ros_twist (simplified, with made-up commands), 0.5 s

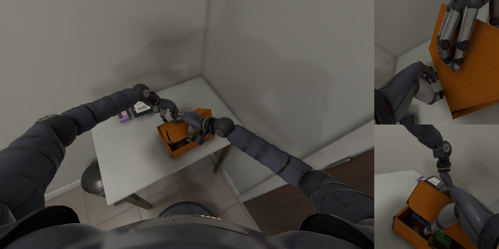R 478 35 132, 4 41 -91, 70 64 32, 93, tips 16 -6 125, 22 101 126, 4 102 125, -12 104 122, -28 97 106. L 573 101 77, -18 -2 -98, -55 83 8, 30, tips 15 -24 124, 20 -70 125, 4 -69 125, -13 -69 121, -27 -71 110. Base. Head 2 57. Camera 114 0 739, 54 2 -84, 3 -100 0

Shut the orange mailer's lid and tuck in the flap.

right_twist: {linear: {x: -0.005, y: -0.004, z: -0.036}, angular: {x: -0.19, y: 0.31, z: 0.00}}
right_gripper: {position: 0.077}
right_thumb: {thumb_x: 0.000, thumb_y: -0.007, thumb_z: -0.001}
right_index: {index_x: 0.000, index_y: 0.006, index_z: -0.001}
right_middle: {middle_x: 0.000, middle_y: 0.003, middle_z: -0.001}
right_ring: {ring_x: 0.000, ring_y: -0.003, ring_z: 0.000}
right_little: {little_x: 0.000, little_y: 0.000, little_z: 0.000}
left_twist: {linear: {x: 0.000, y: 0.000, z: 0.000}, angular: {x: 0.00, y: 0.00, z: 0.00}}
left_gripper: {position: 0.030}
left_thumb: {thumb_x: 0.000, thumb_y: 0.000, thumb_z: 0.000}
left_index: {index_x: 0.000, index_y: 0.000, index_z: 0.000}
left_middle: {middle_x: 0.000, middle_y: 0.000, middle_z: 0.000}
left_ring: {ring_x: 0.000, ring_y: 0.000, ring_z: 0.000}
left_little: {little_x: 0.000, little_y: 0.000, little_z: 0.000}
cmd_vel: {linear: {x: 0.000, y: 0.000}, angular: {z: 0.000}}
head: {pan: 0.00, tilt: 0.00}
